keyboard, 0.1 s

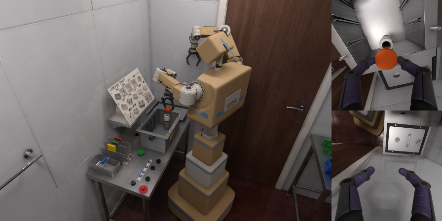R 237 666 1740, 0 100 0, -94 0 34, 55, tips 0 -36 146, 0 35 146. L 24 956 1488, -1 100 0, -79 0 61, 45, tips 0 30 146, 0 -31 146. Base. Camera 1173, 0 55 84, 100 0 0

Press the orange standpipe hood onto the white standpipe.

L> a4 f7 s5 i1 x15
